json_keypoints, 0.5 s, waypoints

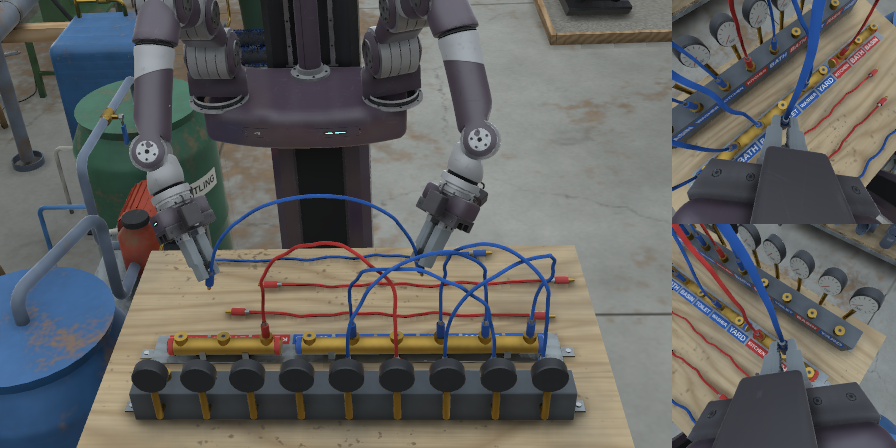R 592 -119 190, 48 42 -77, 72 -69 8, 12. L 543 251 183, 41 -43 -80, -76 -65 -4, 11. Base. Camera 1736 240 1084, -82 -9 -57, -8 100 -5
{"right": {"points": [534.4, -168.8, 282.4, 580.9, -107.5, 189.0, 603.8, -129.5, 191.4]}, "left": {"points": [493.9, 303.3, 278.9, 531.5, 241.1, 182.2, 555.1, 261.3, 183.4]}, "base": [0.0, 0.0, 0.000]}

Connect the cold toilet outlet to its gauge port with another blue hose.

{"right": {"points": [606.0, -106.8, 221.2, 669.8, -40.5, 143.5, 682.9, -55.6, 143.9]}, "left": {"points": [509.9, 283.5, 199.4, 564.2, 214.9, 116.6, 578.5, 228.9, 116.8]}, "base": [0.0, 0.1, 0.000]}
